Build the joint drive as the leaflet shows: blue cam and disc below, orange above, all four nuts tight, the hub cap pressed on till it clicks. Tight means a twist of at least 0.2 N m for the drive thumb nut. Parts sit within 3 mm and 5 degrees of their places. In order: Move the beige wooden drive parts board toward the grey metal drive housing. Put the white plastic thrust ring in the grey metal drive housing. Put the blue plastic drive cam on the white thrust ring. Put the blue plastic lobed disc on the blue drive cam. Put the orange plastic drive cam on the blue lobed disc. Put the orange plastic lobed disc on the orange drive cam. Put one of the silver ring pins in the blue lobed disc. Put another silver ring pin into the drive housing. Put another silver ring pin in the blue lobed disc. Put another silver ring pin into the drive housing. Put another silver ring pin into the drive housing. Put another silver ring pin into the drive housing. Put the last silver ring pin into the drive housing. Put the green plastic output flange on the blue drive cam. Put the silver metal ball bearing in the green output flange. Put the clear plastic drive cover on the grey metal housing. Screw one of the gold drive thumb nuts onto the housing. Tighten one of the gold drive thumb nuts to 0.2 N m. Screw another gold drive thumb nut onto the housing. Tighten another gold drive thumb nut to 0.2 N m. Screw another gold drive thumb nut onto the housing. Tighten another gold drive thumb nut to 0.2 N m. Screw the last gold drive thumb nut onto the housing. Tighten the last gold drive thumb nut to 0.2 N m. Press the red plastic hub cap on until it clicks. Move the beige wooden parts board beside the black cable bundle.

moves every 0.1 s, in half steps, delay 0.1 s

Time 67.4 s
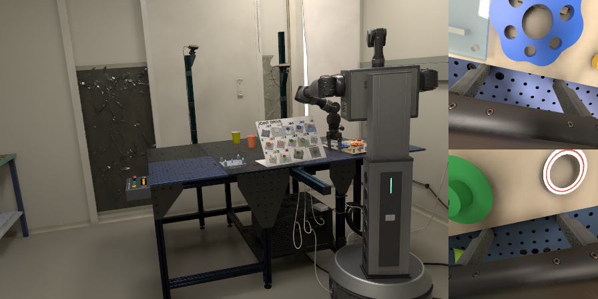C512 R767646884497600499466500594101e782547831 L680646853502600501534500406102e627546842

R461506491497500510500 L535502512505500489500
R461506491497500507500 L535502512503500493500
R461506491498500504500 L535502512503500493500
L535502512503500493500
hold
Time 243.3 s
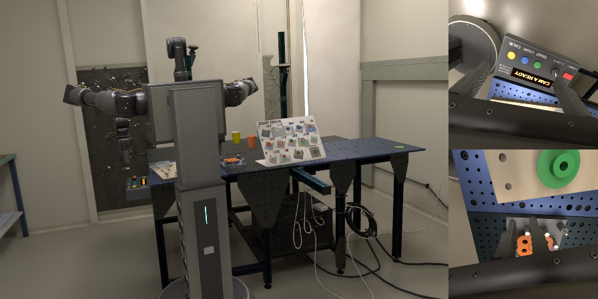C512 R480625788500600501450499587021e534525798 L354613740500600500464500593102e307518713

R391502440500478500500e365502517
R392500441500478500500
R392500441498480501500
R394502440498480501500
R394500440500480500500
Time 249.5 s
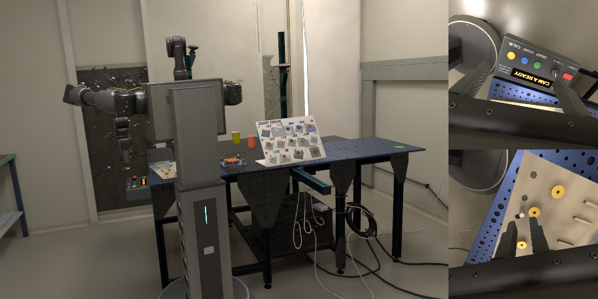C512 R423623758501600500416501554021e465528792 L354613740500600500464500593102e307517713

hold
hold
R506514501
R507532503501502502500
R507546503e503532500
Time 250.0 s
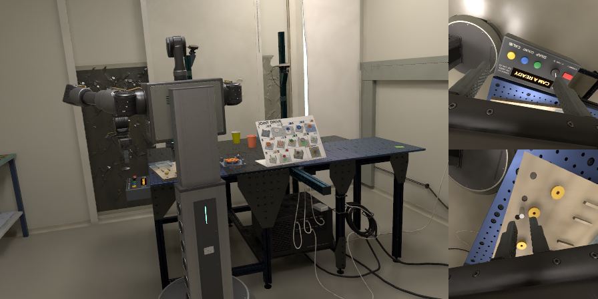C512 R423624758500600500416500554021e465529792 L354613740500600500464500593102e307517713

R507548503e498532497
R504540502
R500526500
R500510500
hold
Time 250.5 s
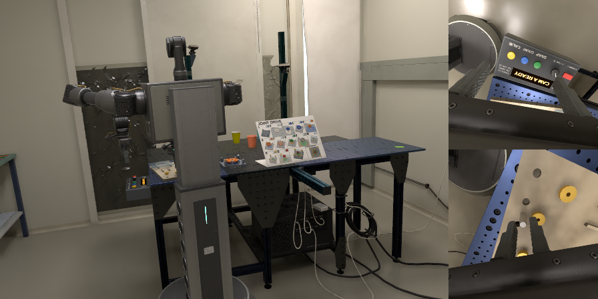C512 R424634758500600500416500555021e465537792 L354613740500600500464500593102e307517713

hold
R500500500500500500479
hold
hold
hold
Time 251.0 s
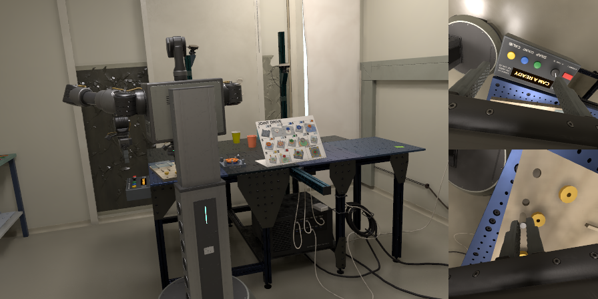C512 R424635758500600500416500555011e465537792 L354613740500600500464500593102e307517713

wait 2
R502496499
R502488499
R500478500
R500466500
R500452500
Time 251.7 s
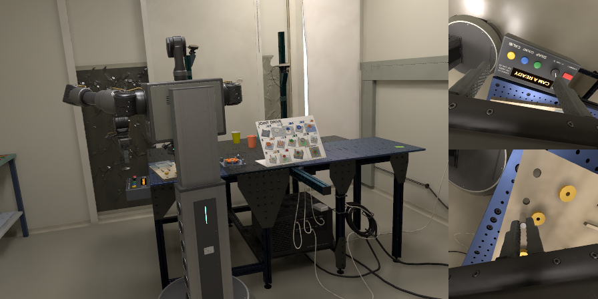C512 R424633758500600500416500555012e465535792 L354613740500600500464500593102e307517713

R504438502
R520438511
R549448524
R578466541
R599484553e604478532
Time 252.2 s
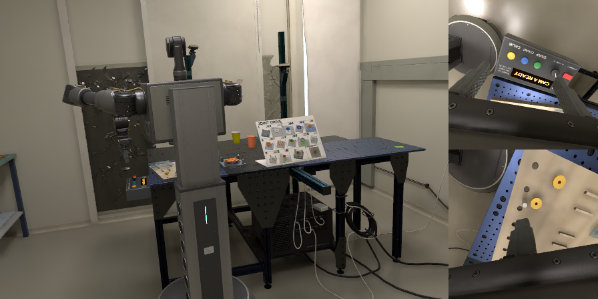C512 R428618760500600501416499555000e471524795 L354613740500600500464500593102e307517713

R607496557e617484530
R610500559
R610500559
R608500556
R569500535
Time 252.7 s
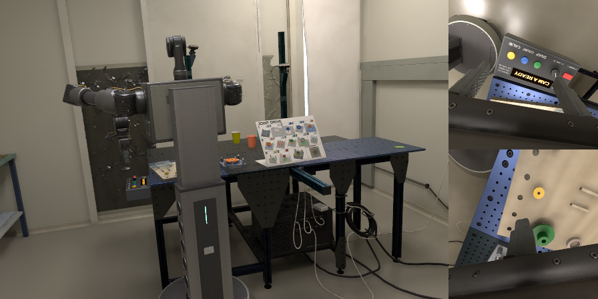C512 R456616775499600500416499555000e504521801 L354613740500600500464500593102e307517713

R526500513
hold
hold
R484502492500500500521
R471506484499500498500
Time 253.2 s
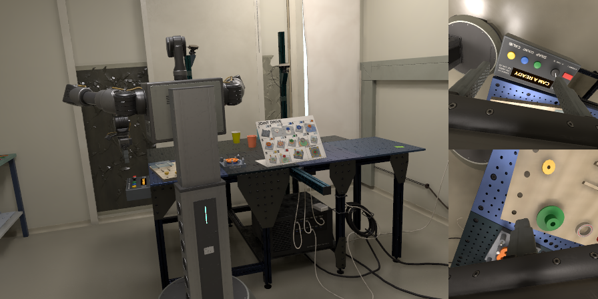C512 R465616779500600500416500555000e515521801 L354614740500600500464500593102e307517713

R445510471
R419512459
R403514449
R397514445e380512482
R401514447
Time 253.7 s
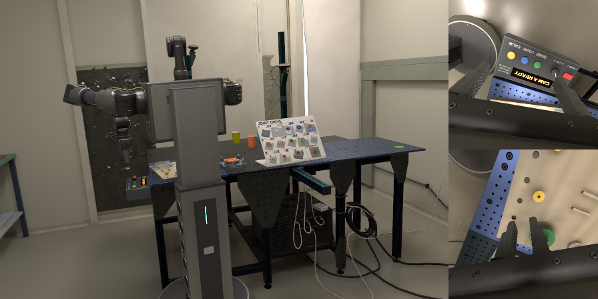C512 R449619771501600500416501555021e494524801 L354613740500600500464500593102e307517713

R408514450
R423512457
R437510466501500502500
R457506477
R472504485
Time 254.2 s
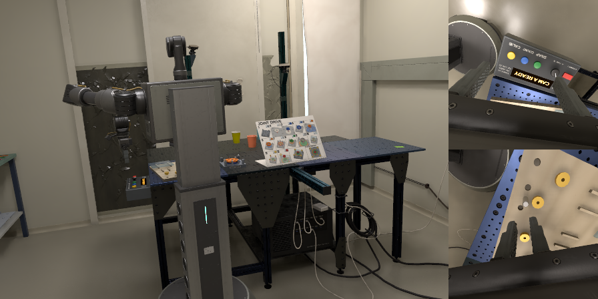C512 R426622759501600500416501555021e469528794 L354613740500600500464500593102e307517713

R488502494
hold
hold
hold
hold
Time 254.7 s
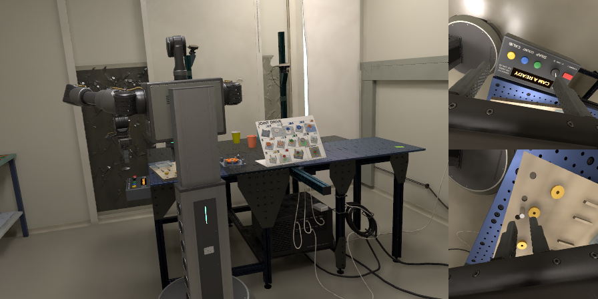C512 R423623757500600500416500555021e465529792 L354613740500600500464500593102e307517713

R503514500
R507530503
R508546504
R507550503
R503540500
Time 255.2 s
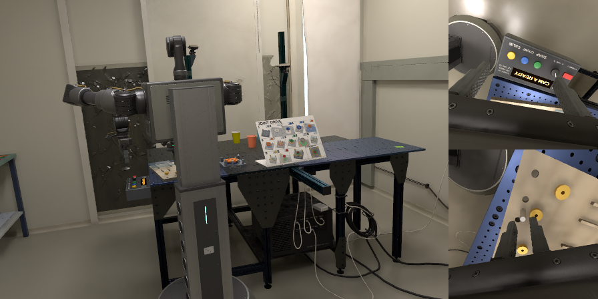C512 R424630758501600500416500555021e465534792 L354613740500600500464500593102e307517713

R500524500
R499512498
hold
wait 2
R501500502
R500502500
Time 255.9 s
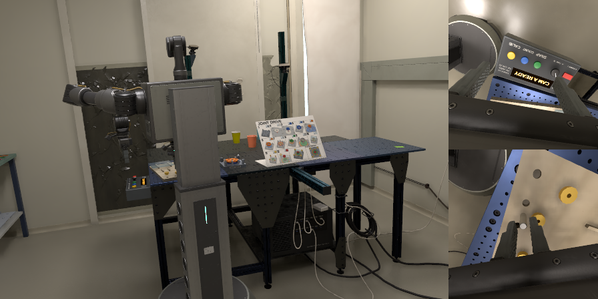C512 R424635758500600500416500555021e465539792 L354613740500600500464500593102e307517713

R500502500498502501500
hold
hold
hold
R500500500501500502479
hold
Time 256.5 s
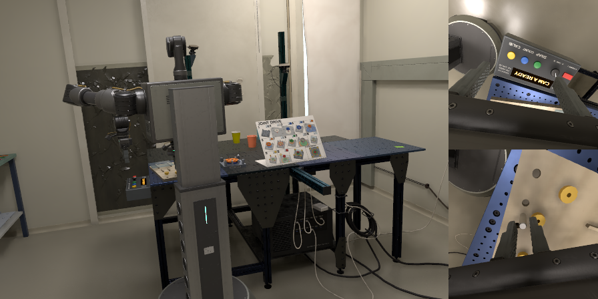C512 R424635758500600500417500555021e466539792 L354613740500600500464500593102e307517713

hold
hold
hold
hold
R500496500e493488497
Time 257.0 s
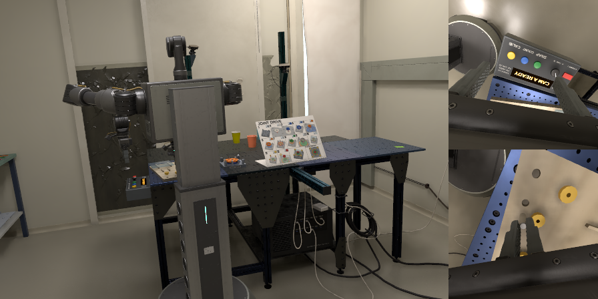C512 R424635758499600500417499555011e466539792 L354613740500600500464500593102e307517713

R500488500502500499500e490484497
R500476500
R502466499
R503452500
R503438500e503444505
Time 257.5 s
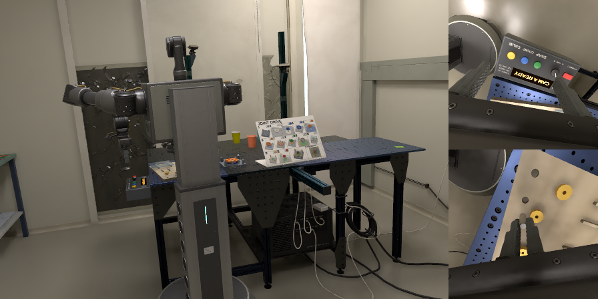C512 R424630758500600501417499555011e466535792 L354613740500600500464500593102e307517713

R519436509e515424507
R546444524e544424518
R576462542e580450529
R597484551e602480533
R609496557e623490535
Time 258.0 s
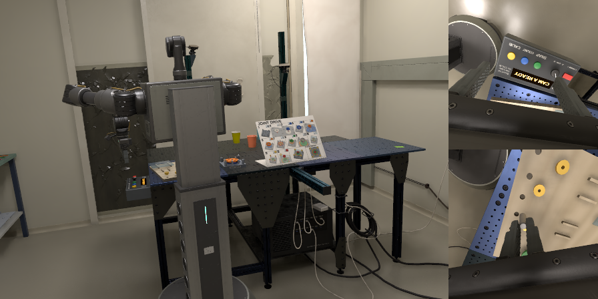C512 R435616764499600501417499555011e475519796 L354614740500600500464500593102e307517713

R613500559
R610500559
R609500557
R608498559
R610500559
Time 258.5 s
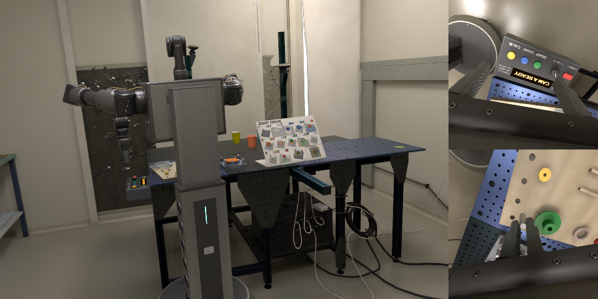C512 R464616779499600501417499555011e510518801 L354613740500600500464500593102e307517713

R613500559
R613500559
R610498559
R609498557
R607504557
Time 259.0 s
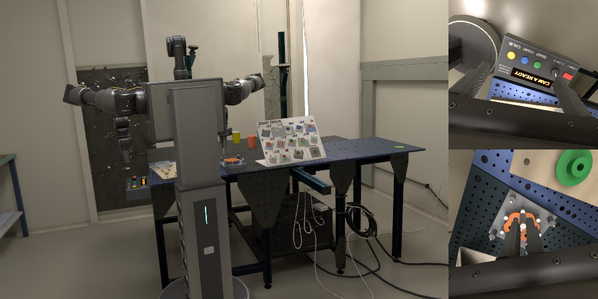C512 R494616794499600501417499555011e545519793 L354613740500600500464500593102e307517713

R599512553
R578526545e551510469
R550542529
R526544516
R508536504
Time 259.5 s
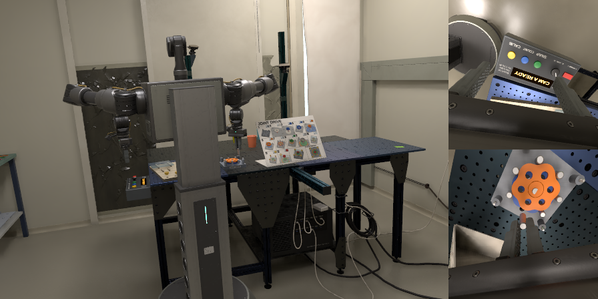C512 R515623805500600500417500555011e563523783 L354613740500600500464500593102e307517713

R500522500
hold
hold
hold
hold
hold
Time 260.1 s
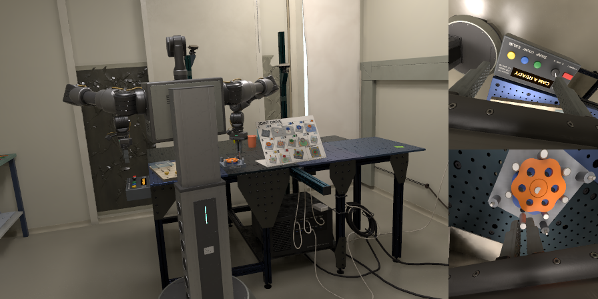C512 R515627805500600501417499555011e563526784 L354613740500600500464500593102e307517713

R498504501
R498508501497500500500
R499510498
R500510500
R500510500e504518499
R500510500
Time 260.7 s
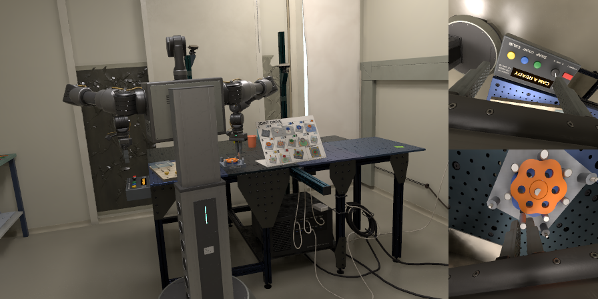C512 R515629805500600500417500555011e562527785 L354613740500600500464500593102e307517713

R502512499
R500510500
R499510498
R499510498
R500510500
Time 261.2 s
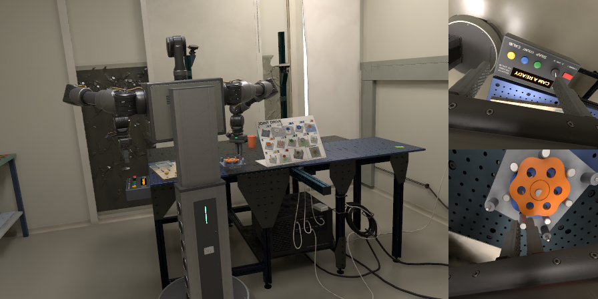C512 R515632805500600500417500555011e562530785 L354613740500600500464500593102e307517713

R500510500
R500510500
R500510500
R500510500
R500510500
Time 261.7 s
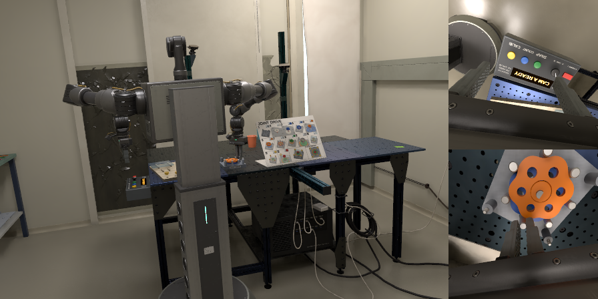C512 R515634805500600499417500555011e561531785 L354613740500600500464500593102e307517713

R500510500
R500510500
hold
hold
hold
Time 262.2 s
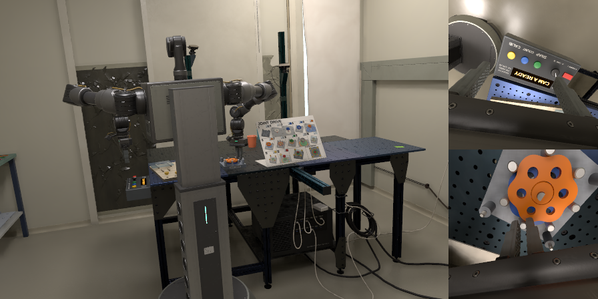C512 R515637805500600499417500555011e561533785 L354613740500600500464500593102e307517713

R500500500500500500514
R500500500500500500510
hold
hold
hold
hold
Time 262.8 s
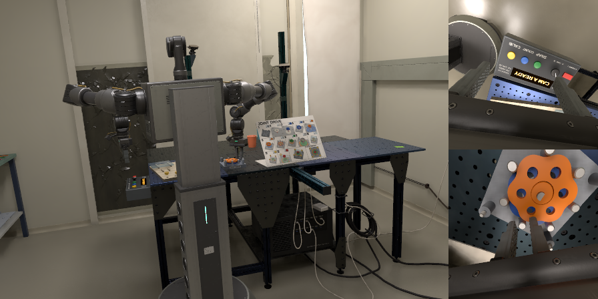C512 R515637805500600499417500555021e560533785 L354613740500600500464500593102e307517713

R500490500
R500474500
R485454496
R457440491
R425446487
R398468487
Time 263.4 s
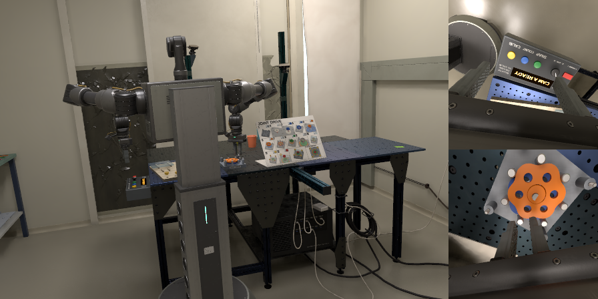C512 R511629805500600500417500555021e560529786 L354613740500600500464500593102e307517713

R384488484e401490551
R380498482500502500500
R380498482
R383498480
R394496482500500500500
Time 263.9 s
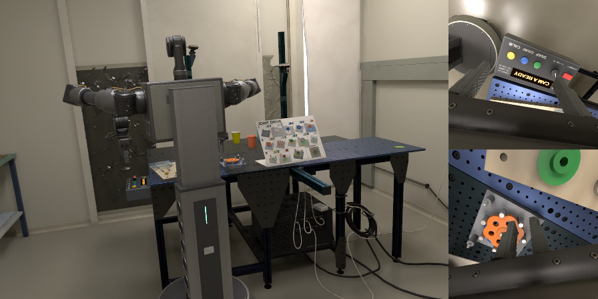C512 R482624801500600500417500556021e535527797 L354613740500600500464500593102e307517713

R412498486e413498515
R434498490
R457498494
R475498496
hold
